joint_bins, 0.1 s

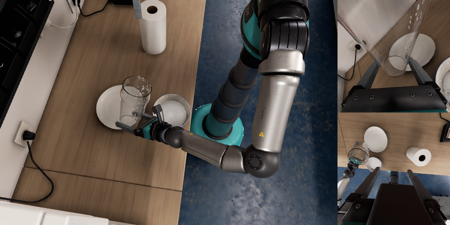R joints 110 8 -84 78 -72 102 -108, 398 46 421, 0 0 -100, 0 -100 0, 80. L joints -9 64 -28 100 -71 -3 -80, 432 287 95, 83 -33 -45, -51 -76 -40, 75. Torso joints 499. Camera 242 620 991, 4 -39 -92, -99 -15 1

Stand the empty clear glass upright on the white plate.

128 128 128 129 128 128 128 255 137 118 131 119 132 148 130 207 128
